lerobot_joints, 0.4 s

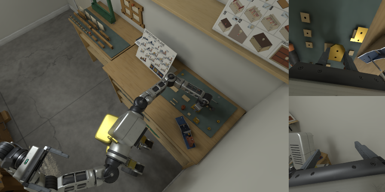R joints 59 145 47 71 -38 115 -158, -38 -273 683, 97 6 -24, 8 -99 7, 110. L joints 75 69 -82 82 -94 90 -17, 432 454 63, -11 1 -99, -49 -87 4, 44. Torso joints 437. Base. Camera 314 -164 1321, -23 41 -88, 93 37 -7
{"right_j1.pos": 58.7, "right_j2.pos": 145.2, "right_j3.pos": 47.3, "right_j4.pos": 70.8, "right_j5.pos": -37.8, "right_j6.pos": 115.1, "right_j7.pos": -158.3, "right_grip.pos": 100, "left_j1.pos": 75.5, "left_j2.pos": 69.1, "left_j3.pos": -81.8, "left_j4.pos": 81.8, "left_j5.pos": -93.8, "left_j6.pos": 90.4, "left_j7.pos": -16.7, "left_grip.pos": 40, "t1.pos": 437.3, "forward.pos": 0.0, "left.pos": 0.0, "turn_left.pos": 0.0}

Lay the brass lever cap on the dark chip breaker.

{"right_j1.pos": 58.7, "right_j2.pos": 145.2, "right_j3.pos": 47.3, "right_j4.pos": 70.8, "right_j5.pos": -37.8, "right_j6.pos": 115.1, "right_j7.pos": -158.3, "right_grip.pos": 100, "left_j1.pos": 73.4, "left_j2.pos": 82.5, "left_j3.pos": -75.1, "left_j4.pos": 109.1, "left_j5.pos": -83.2, "left_j6.pos": 76.2, "left_j7.pos": -17.0, "left_grip.pos": 32, "t1.pos": 437.4, "forward.pos": 0.1, "left.pos": -0.1, "turn_left.pos": 0.0}
